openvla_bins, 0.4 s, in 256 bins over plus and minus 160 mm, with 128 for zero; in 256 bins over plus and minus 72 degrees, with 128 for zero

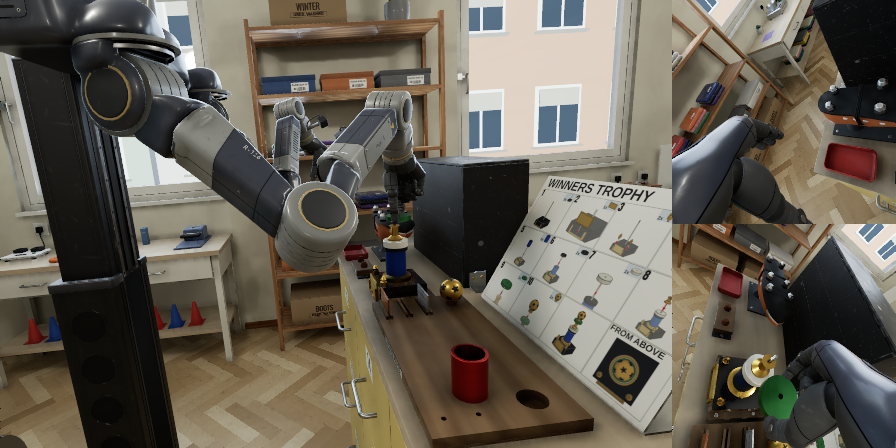R 135 -22 815, 7 98 20, 36 -21 91, 30, tips 15 16 124, 15 78 125, 6 44 63, -10 41 57, -22 41 52. L -35 -142 1198, 7 98 20, -64 20 -74, 96, tips 15 12 123, 21 -106 124, 4 -106 125, -13 -107 122, -28 -104 102. Base. Camera 361, -7 -98 -20

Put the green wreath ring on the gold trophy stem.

126 105 167 126 114 125 41 127 128 128 128 128 128 128 128 128 128 128 128 128 128 128 128 128 129 128 128 128 255 128 128 128 128 128 128 128 128 128 128 128 128 128 128 128 128 128 128
